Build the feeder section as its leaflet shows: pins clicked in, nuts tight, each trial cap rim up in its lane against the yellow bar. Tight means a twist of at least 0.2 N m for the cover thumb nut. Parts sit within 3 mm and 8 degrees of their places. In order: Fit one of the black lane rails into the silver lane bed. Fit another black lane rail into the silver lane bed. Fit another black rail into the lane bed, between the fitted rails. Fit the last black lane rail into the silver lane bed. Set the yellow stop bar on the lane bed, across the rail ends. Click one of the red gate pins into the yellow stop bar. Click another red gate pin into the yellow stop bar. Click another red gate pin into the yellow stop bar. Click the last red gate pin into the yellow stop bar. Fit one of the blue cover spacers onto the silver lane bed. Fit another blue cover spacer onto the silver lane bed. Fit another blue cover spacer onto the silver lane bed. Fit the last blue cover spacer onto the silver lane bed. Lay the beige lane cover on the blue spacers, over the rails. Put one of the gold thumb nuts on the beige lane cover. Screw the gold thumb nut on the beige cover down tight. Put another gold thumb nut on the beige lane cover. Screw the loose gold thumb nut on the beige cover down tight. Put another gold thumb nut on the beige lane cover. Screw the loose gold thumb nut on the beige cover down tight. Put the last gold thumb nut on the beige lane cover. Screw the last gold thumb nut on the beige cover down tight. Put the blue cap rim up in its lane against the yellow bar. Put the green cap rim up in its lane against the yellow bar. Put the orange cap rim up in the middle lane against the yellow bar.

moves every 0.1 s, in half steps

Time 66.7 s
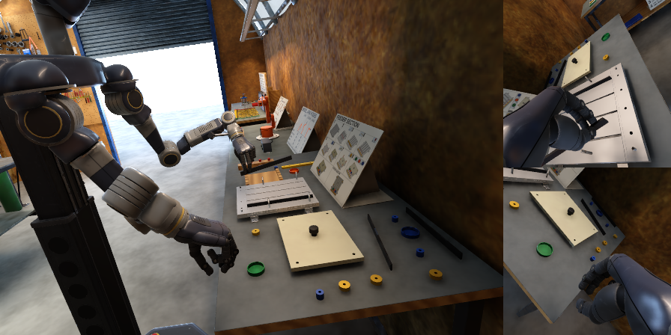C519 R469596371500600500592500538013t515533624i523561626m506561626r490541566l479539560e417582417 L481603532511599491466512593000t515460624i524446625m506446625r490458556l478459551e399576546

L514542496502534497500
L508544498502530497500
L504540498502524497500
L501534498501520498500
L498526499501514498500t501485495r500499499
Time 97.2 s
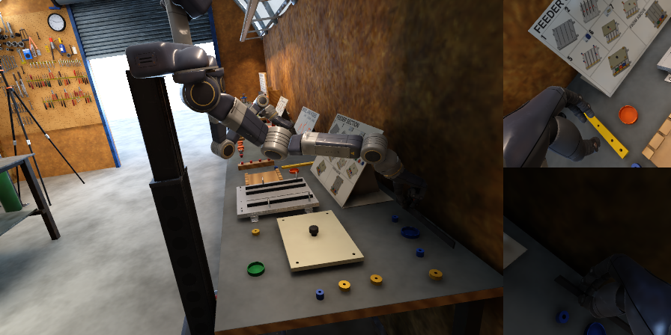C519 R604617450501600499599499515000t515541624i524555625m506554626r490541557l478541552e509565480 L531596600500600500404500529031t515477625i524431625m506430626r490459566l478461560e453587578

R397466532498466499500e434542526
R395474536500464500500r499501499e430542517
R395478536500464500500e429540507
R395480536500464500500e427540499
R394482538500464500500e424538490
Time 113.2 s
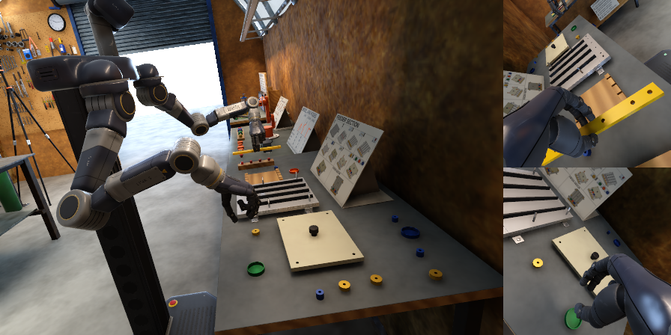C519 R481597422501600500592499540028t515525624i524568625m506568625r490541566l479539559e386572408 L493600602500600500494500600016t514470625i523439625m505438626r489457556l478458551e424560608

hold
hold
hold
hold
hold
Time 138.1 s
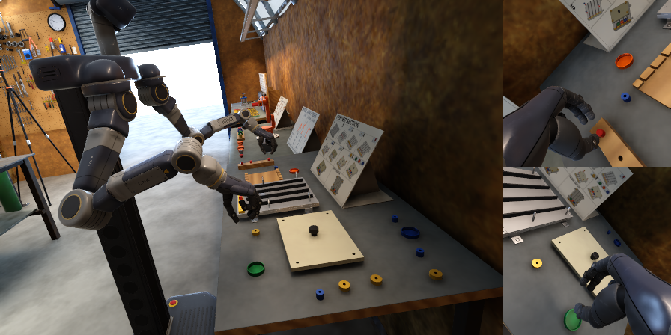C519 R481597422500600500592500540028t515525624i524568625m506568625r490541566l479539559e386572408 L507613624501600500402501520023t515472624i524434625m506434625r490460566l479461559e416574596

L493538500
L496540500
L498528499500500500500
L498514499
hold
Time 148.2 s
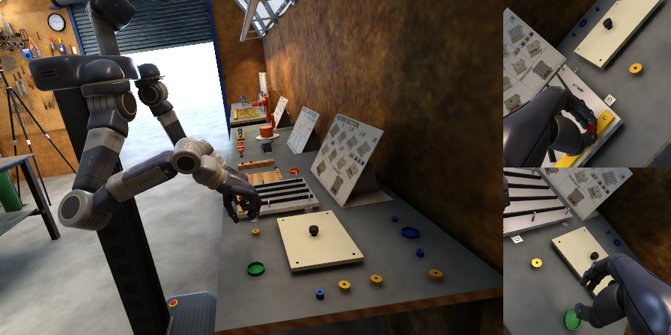C519 R481597422500600500592500540028t515525624i524568625m506568625r490541566l479539559e386571408 L474617489502600502402502520008t514467625i524445625m506443626r490457556l478458551e414586563

L497456517500504500500t500499500i499500500m500500499e509498508
L494462550500512500500t500503500i500495500m500495500r500501502l500501501
L493476586499520502500t501506500i500490500m500491500r500502503l500502504
L491486602499522502500r500503504l500501503
L491490606500522500500r500501506l501501505
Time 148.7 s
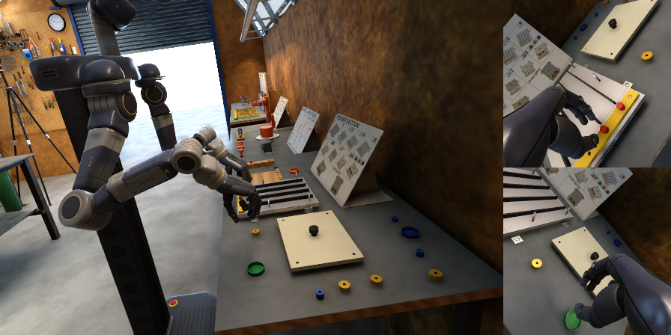C519 R481597422500600500592500540028t515525624i524568625m506568625r490541566l479539559e386572408 L473609508501600501406501534022t515472625i524435625m506434626r490460560l478460554e396588564

L494494605500524500500t500501500m500499500r500500504
L494496605500526500500r500500502l500500503
L495498606503526499500r500500502l500500502
L494498608503524499500
L493498610502524501500r500500502
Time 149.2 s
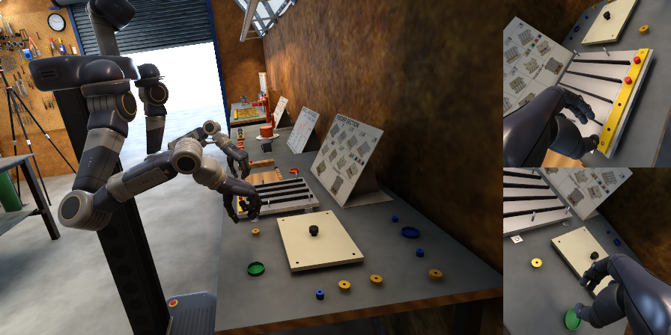C519 R481597422500600500592500540028t515525624i524568625m506568625r490541566l479539559e386572408 L472608536502600501416501554023t515473625i524434625m506434626r490459565l478461559e380587552

L492498609500524500500r500500502l501500501
L493500607500524500500
L494500605501524503500
L494500605501524503500
L494500605500524500500
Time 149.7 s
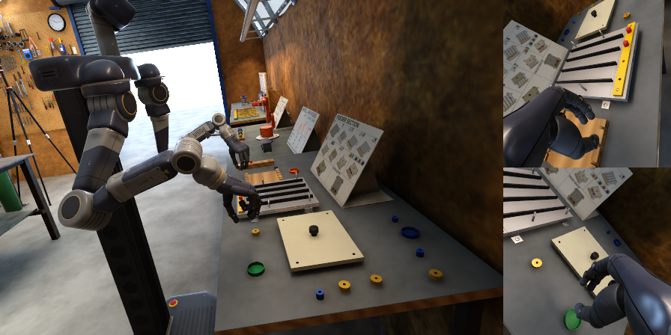C519 R481597422500600500592500540028t515525624i524568625m506568625r490541566l479539559e386572408 L471608565501600500430501572023t515473625i524434625m506434626r490459566l479461559e390589558

L493502607500524500500
L493502607501524503500
L494502605501524503500e540486574
L494502605502524501500e533480578
L492504604502522501500
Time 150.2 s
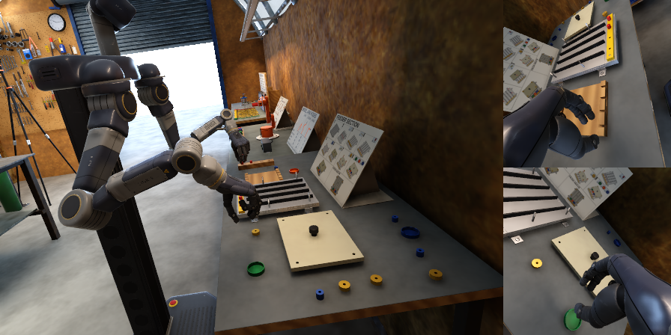C519 R481597422500600500592500540028t515525624i524568625m506568625r490541566l479539559e386571408 L470609594501600500449500586023t515473625i524434625m506434626r490459566l479461559e402586576

L493506603500522500500
L495506595500522500500
L494506585502518501500
L493506570502516501500
L494506557502512501500
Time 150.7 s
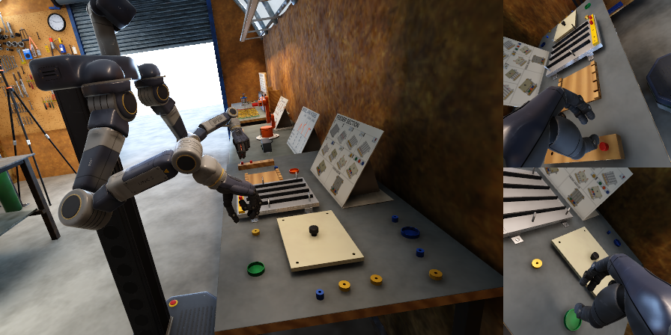C519 R481597422500600500592500540028t515525624i524568625m506568625r490541566l479539559e386571408 L470611618500600500465500594023t515473625i524434625m506434626r490459566l479461559e409578594

L495506539502510501500
L497508524
L498506511500502500500
L498500503
hold
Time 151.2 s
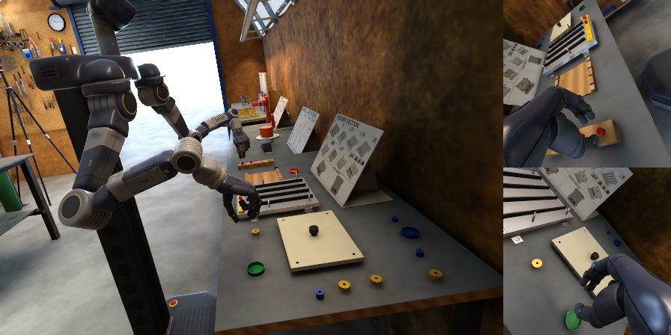C519 R481597422500600500592500540028t515525624i524568625m506568625r490541566l479539559e386571408 L469612623500600500468500595023t515473625i524434625m506434626r490459566l479461559e411574599

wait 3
L499500497
hold
L499500497
hold
hold
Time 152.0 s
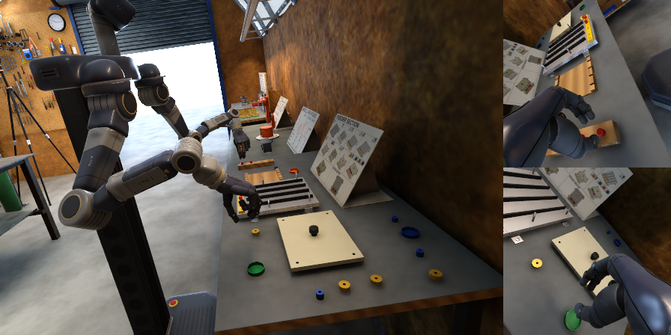C519 R481597422500600500592500540028t515525624i524568625m506568625r490541566l479539559e386571408 L470613622499600500468500595023t515473625i524434625m506434626r490459566l479461559e411574598

hold
L497512501501502498500
L497526501
L497532501
L498528499
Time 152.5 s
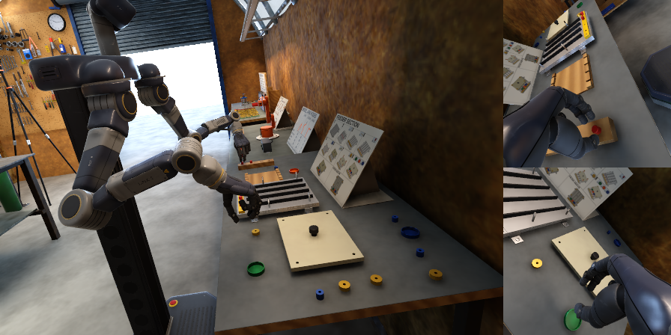C519 R481597422500600500592500540028t515525624i524568625m506568625r490541566l479539559e386571408 L470618622500600500469500595023t515473625i524434625m506434626r490459566l479461559e411575598

L498522499
L498516499
L498508499
hold
hold
Lt500495500i500504500m500505500
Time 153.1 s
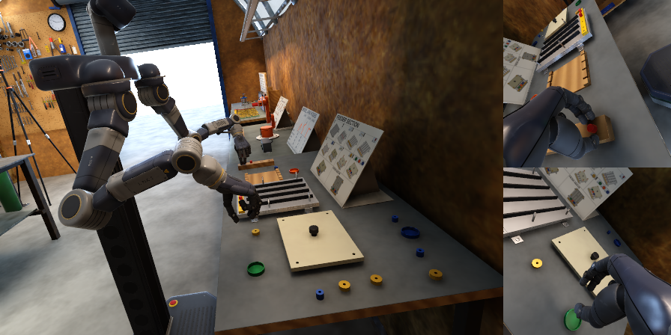C519 R481597422500600500592500540028t515525624i524568625m506568625r490541566l479539559e386571408 L470621622500600500469500595023t515472625i524435625m506434626r490459566l479461559e411575597

Lt500494500i500505500m500506500
Li500505500m500506500
Lt500495500i500505500m500506499
Lt500495500i500505500m500506499
Lt500495500i500505500m500506500
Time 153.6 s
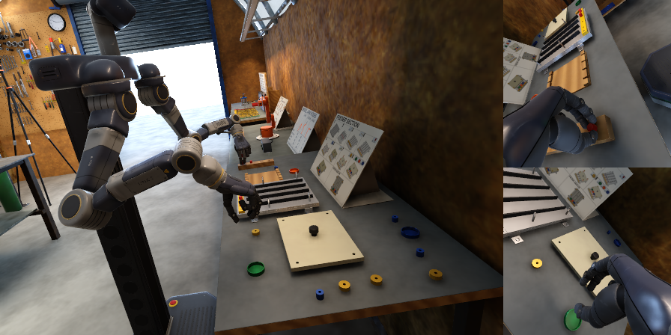C519 R481597422500600500592500540028t515525624i524568625m506568625r490541566l479539559e386571408 L470621622500600500469500595008t515465625i524442626m507443626r490459566l479461559e411575597

Lt500500499i500506500m500500499
Lt500494498i499502499m500502498
Lt501489496i498503498m499504497r500500498l500500498
Lm499504499r500500497
Ll500500497
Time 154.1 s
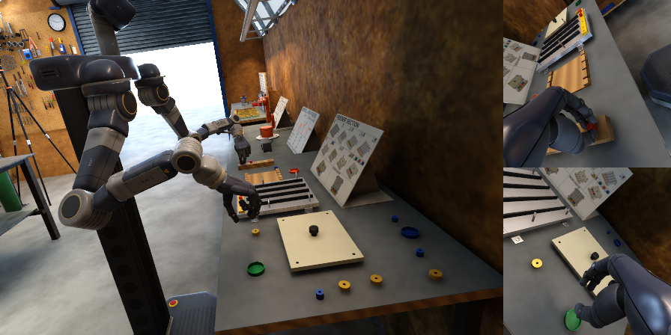C519 R481597422500600500592500540028t515525624i524568625m506568625r490541566l479539559e386571408 L470621622500600500469500595006t515464624i524442626m506443625r490459564l479460558e411575597

Lt501492498i499505498r500500497
Lr500500497l501500498
Lr500500497l501499498
hold
L498496499r500500497l500500498
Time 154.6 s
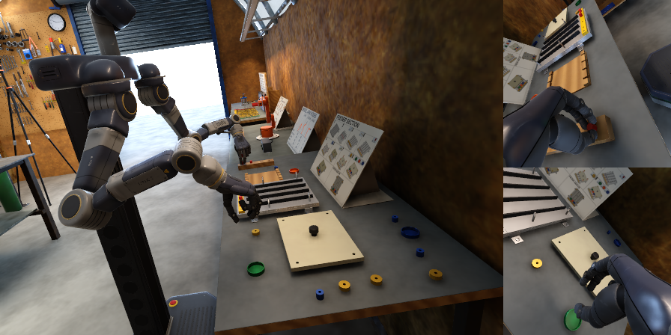C519 R481597422500600500592500540028t515525624i524568625m506568625r490541566l479539559e386571408 L470621622500600500469500595006t515464624i524443625m506444625r490459560l479460554e411575597

L498478499
L499460495r500499498l500500498
L498452471500494500500
L499456439500488500500
L500468414500486500500r499499499l500499499
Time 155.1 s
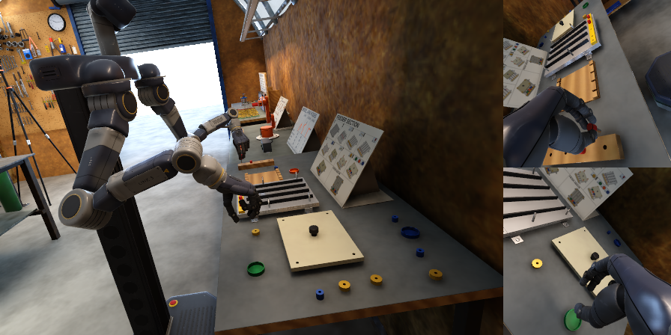C519 R481597423500600500592500540028t515525624i524568625m506568625r490541566l479539559e386571408 L470611613500600501463500593006t515464624i524443625m506444625r491459558l479460552e409578593

L501480403500484500500t501490497m500504498
L502488399500484500500t501489496i499506498m500505497r499499498
L502490399500484500500t501490497i499505498m500504498r500499499l500499499
L500492398498484499500t500492498r500499499
L500494398498484499500
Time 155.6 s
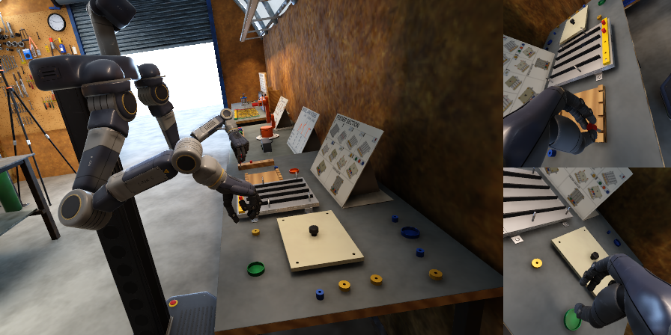C519 R481597422500600500592500540028t515525624i524568625m506568625r490541566l479539559e386571408 L470608585500600501449499586006t515464624i524443625m506444625r490457556l478458551e402586575

L500496398499484502500i499504499
L502498399499484502500m500503499
L502498399498484499500
L502498399499484497500
L502500399500482500500
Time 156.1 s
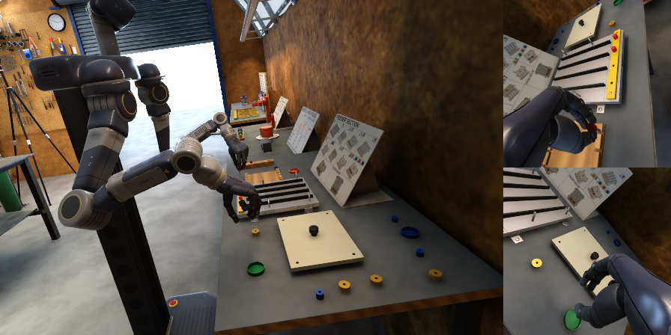C519 R481597422500600500592500540028t515525624i524568625m506568625r490541566l479539559e386571408 L470608557500600501437499577006t515464624i524443626m506443625r490457556l478458551e392588560

L500502402500484500500
L500504409499486497500
L500504421498486499500
L499506434498488499500
L499508446499492497500
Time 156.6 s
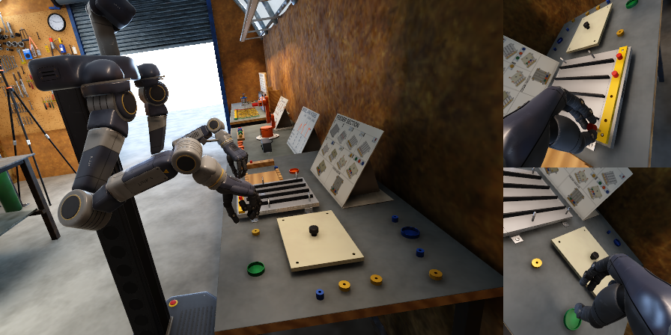C519 R481597422500600500592500540028t515525624i524568625m506568625r490541566l479539559e386571408 L470609535500600501427499568006t515464624i524443626m506443625r490457556l478458551e384588555

L499508462500494500500
L499508478500496500500
L499506490
hold
hold
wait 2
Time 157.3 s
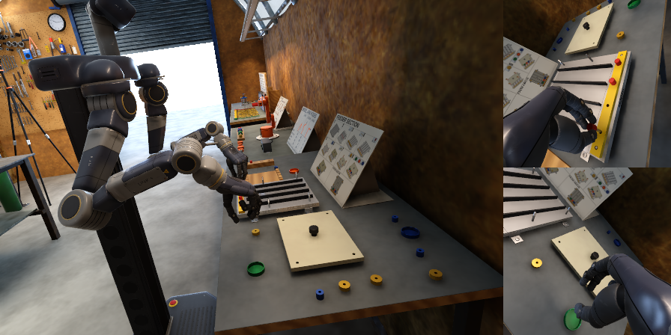C519 R481597422500600500592500540028t515525624i524568625m506568625r490541566l479539559e386571408 L471611530500600501426500567006t515464624i524443626m506443625r490457556l478458551e382588555

hold
L498498503
hold
L498500503
L498500503
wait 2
L498502503498500496500
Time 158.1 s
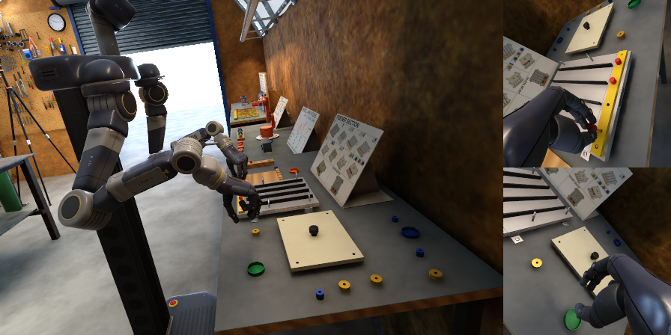C519 R481597422500600500592500540028t515525624i524568625m506568625r490541566l479539559e386571408 L471611531500600501426500567006t515464624i524443626m506443625r490457556l478458551e382588555

L498504503497498494500
L496506502e488498481
L497508501e494498487
L499508502
L497510501
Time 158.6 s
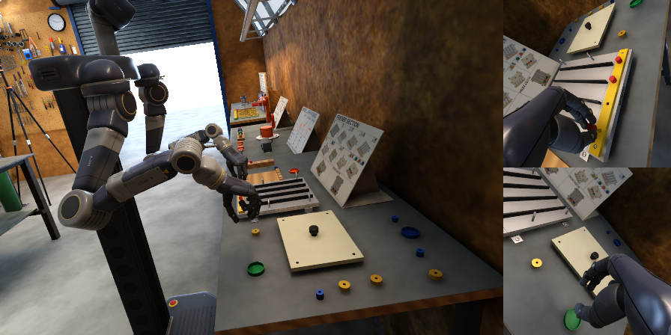C519 R481597422500600500592500540028t515525624i524568625m506568625r490541566l479539559e386571408 L471613531503600499425502566006t515464624i524443626m506443625r490457556l478458551e379587551

L497512501
L497512501
L497510501
L496512502i499506498m500505498
L498514503t500490497
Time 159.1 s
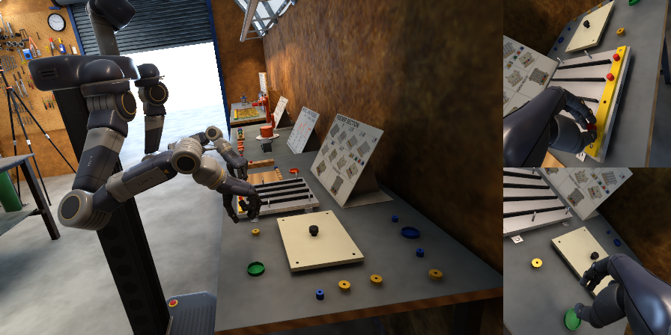C519 R481597422500600500592500540028t515525624i524568625m506568625r490541566l479539559e386571408 L470616531503600499425503566006t514464624i524443625m506444625r490457556l478458551e378587550

L499510502t500489497i499506498
hold
hold
L496506502
L496508502t502485495i498508497m500507497
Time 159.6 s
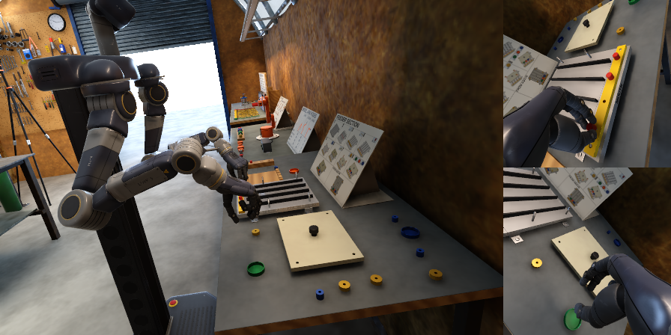C519 R481597422500600500592500540028t515525624i524568625m506568625r490541566l479539559e386571408 L471616531503600499425503566005t514464625i524443625m506444625r490457556l478458551e378587550

L498512503t502484494i498509497m500508496
L499516502
L497520501
L496520502
L496516502
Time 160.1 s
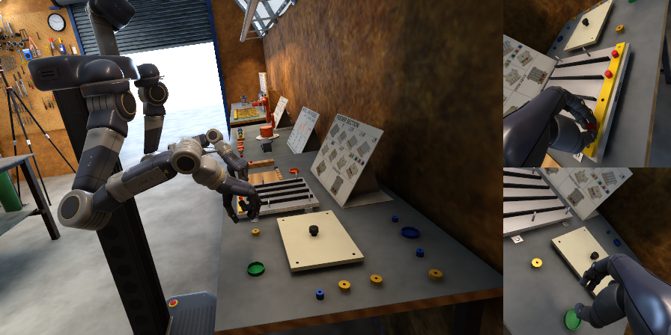C519 R481597422500600500592500540028t515525624i524568625m506568625r490541566l479539559e386571408 L471618531504600499425503566005t514463624i524444625m506444625r490457556l478458551e377586550

hold
hold
L496502502
L496494502
L496494502
Lt501487496i498508497m499507497
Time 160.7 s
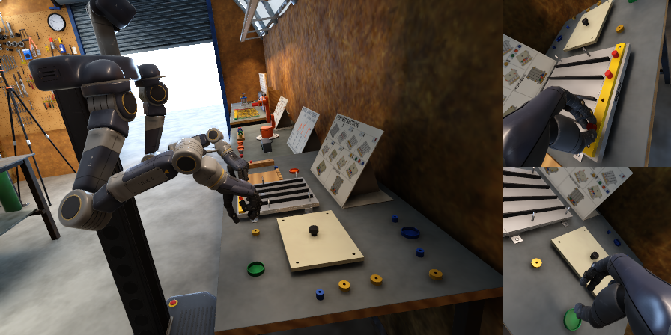C519 R482597422500600500592500540028t515525624i524568625m506568625r490541566l479539559e386572408 L471618531503600499425502566005t514463624i524443626m506443625r490457556l478458551e378587550

Lt502485495m499508497
Li498509496m500508496
Lt502488496i499507497m500506497
Lt500496499i500503499m500502499
L498494503t500501500i500499500m500499500
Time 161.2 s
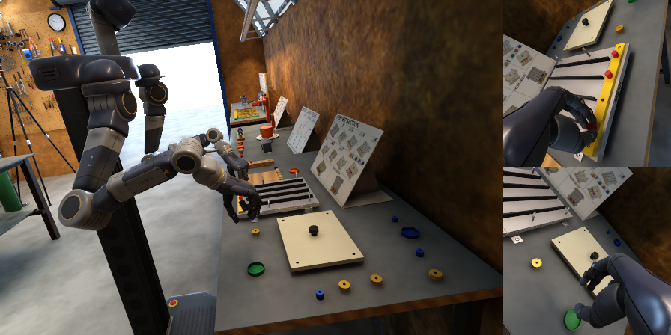C519 R481597422500600500592500540028t515525624i524568625m506568625r490541566l479539559e386571408 L471618531503600499425502566006t514464624i524442626m506443625r490457556l478458551e377586550

L499474506t500502500i499498500m500498500
L499452518t500500499i499500500m500500499
L503456553t500502500i500498500m500498500r500500501l500500501
L507474590t500508500i500493500m500493500r500502504l500502504
L510488608r500501503l500501503
